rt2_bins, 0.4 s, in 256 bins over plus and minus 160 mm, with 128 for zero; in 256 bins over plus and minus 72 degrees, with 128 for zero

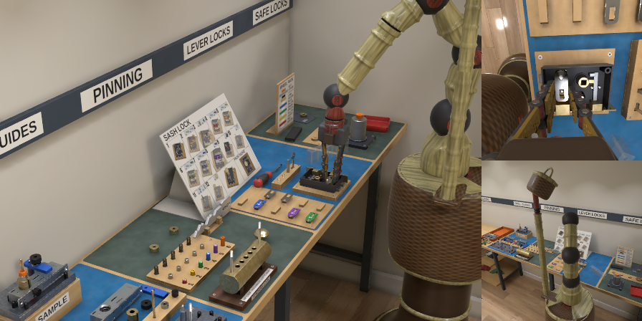R 362 188 56, 1 1 -100, 100 2 1, 23. Base. Camera -405 2231 1137, 43 -79 -43, -88 -48 0

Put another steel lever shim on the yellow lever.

0 128 128 123 128 128 128 225 128 128 128
